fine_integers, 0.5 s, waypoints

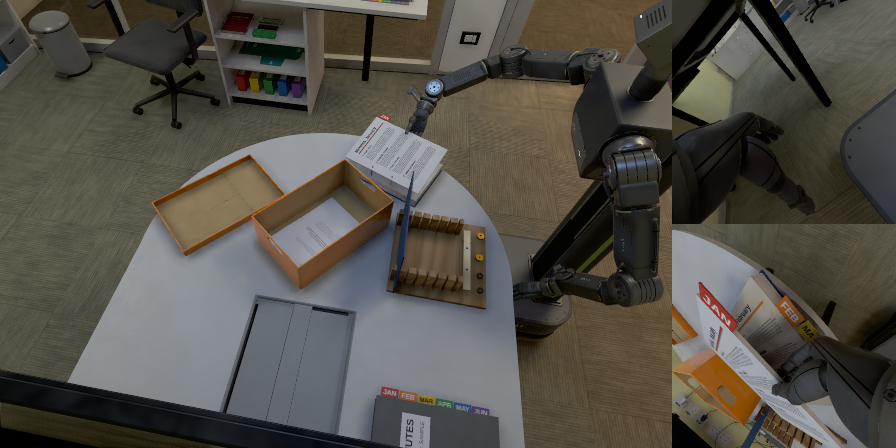R 618 -144 858, 31 94 14, 11 10 -99, 1, tips 12 32 105, 17 46 105, 3 46 104, -11 43 102, -23 43 91. L 107 245 502, 0 0 -100, -100 0 0, 81, tips 13 10 103, 18 -89 104, 3 -90 105, -11 -90 102, -24 -88 86. Base. Camera 677 1026 1914, 9 -56 -82, -98 -18 1
61770,-14425,85755,-14316,1778,-3252,108,1203,3233,10450,1743,4611,10507,325,4592,10437,-1114,4327,10215,-2255,4254,9142,10651,24485,50173,22158,-22246,9,8060,1262,1035,10330,1773,-8906,10425,337,-8955,10524,-1054,-9011,10210,-2367,-8788,8574,0,0,0

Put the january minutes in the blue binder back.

61756,-14430,85704,-14563,1773,-3248,56,1294,6320,8754,1586,2785,9630,363,4088,10201,-955,3907,10014,-2263,4194,9128,10656,24501,50166,22160,-22247,25,8060,1261,1035,10330,1774,-8906,10425,337,-8955,10524,-1055,-9011,10210,-2367,-8788,8574,1,-7,1
